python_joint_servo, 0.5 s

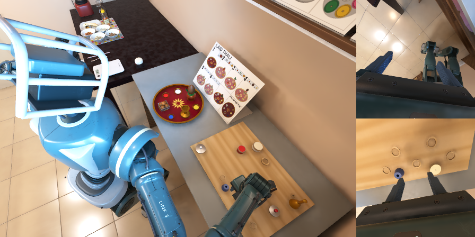R joints 77 126 -91 112 93 -76 17, 168 -583 92, 0 0 -100, -53 -85 -1, 58. L joints 109 91 -79 140 -67 109 -128, 247 329 238, 0 0 -100, 0 -100 0, 110. Torso joints 338. Base. Camera -62 -446 848, 48 31 -82, 52 -85 -1
right.servo_j([1.350, 2.193, -1.594, 1.949, 1.622, -1.334, 0.303])
right.gripper.move(0.058)
left.servo_j([1.904, 1.595, -1.385, 2.437, -1.166, 1.903, -2.230])
left.gripper.move(0.110)
torso.move(0.338)
base.move(0.000, 0.000, 0.000)

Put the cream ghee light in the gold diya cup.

right.servo_j([1.357, 2.239, -1.694, 1.796, 1.645, -1.257, 0.091])
